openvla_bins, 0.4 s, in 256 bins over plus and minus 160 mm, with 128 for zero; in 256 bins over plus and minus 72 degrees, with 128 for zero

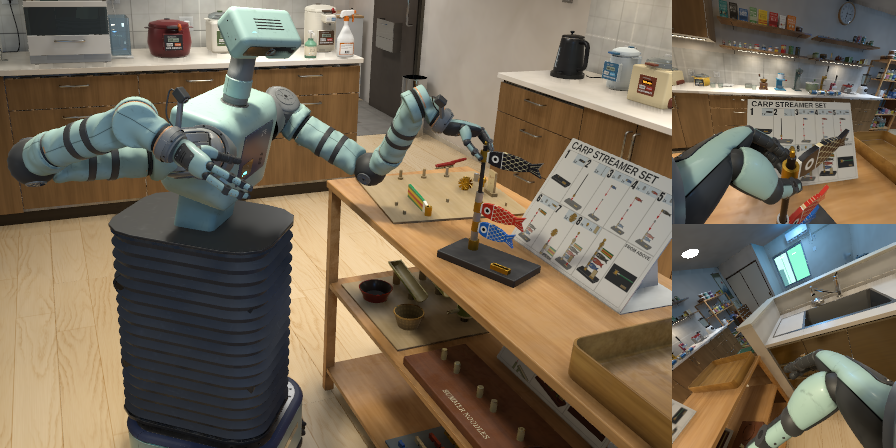R -164 -85 1188, 84 25 48, 28 57 -78, 81, tips 13 -10 103, 18 89 104, 3 90 105. L 348 -162 1623, 36 86 -37, -88 18 -44, 12, tips 12 -27 105, 20 -51 105, 4 -52 105. Base. Camera 732, 3 -92 -39

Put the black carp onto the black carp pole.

128 128 128 128 128 128 255 128 128 128 128 128 128 128 128 128 126 172 147 128 131 129 1 129 128 127 128 128 128 128 128 128 128 128 128
